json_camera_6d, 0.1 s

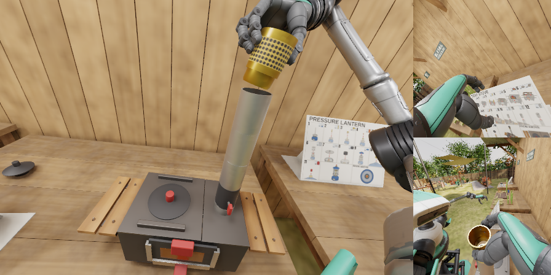R 102 -139 233, -25 92 -29, -95 -30 -13, 48, tips 15 14 124, 24 77 125, 6 78 125, -10 43 56, -22 42 51. L -605 47 111, -35 53 78, 38 84 -39, 66, tips 15 -6 124, 24 -87 125, 6 -87 125, -10 -40 66, -22 -39 60. Base. Head -31 17. Camera 551, 13 -86 -49
{"right": {"position": [0.102, -0.139, 0.233], "rotation": [0.207, -0.244, -0.948, -0.946, -0.296, -0.130], "gripper": 0.048, "thumb": [0.015, 0.014, 0.124], "index": [0.024, 0.077, 0.125], "middle": [0.006, 0.078, 0.125], "ring": [-0.010, 0.043, 0.056], "little": [-0.022, 0.042, 0.051]}, "left": {"position": [-0.605, 0.047, 0.111], "rotation": [0.855, -0.162, 0.493, 0.385, 0.835, -0.393], "gripper": 0.066, "thumb": [0.015, -0.006, 0.124], "index": [0.024, -0.087, 0.125], "middle": [0.006, -0.087, 0.125], "ring": [-0.010, -0.040, 0.066], "little": [-0.022, -0.039, 0.060]}, "base": [0.000, 0.000, 0.000], "head": [-0.550, 0.300]}

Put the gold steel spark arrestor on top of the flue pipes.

{"right": {"position": [0.102, -0.135, 0.237], "rotation": [0.214, -0.260, -0.941, -0.947, -0.292, -0.134], "gripper": 0.033, "thumb": [0.018, 0.055, 0.112], "index": [0.022, 0.055, 0.120], "middle": [0.005, 0.058, 0.119], "ring": [-0.011, 0.042, 0.056], "little": [-0.021, 0.042, 0.051]}, "left": {"position": [-0.605, 0.047, 0.111], "rotation": [0.855, -0.162, 0.493, 0.385, 0.835, -0.393], "gripper": 0.066, "thumb": [0.015, -0.006, 0.124], "index": [0.024, -0.087, 0.126], "middle": [0.007, -0.088, 0.125], "ring": [-0.010, -0.041, 0.066], "little": [-0.021, -0.039, 0.060]}, "base": [0.000, 0.000, 0.000], "head": [-0.549, 0.301]}
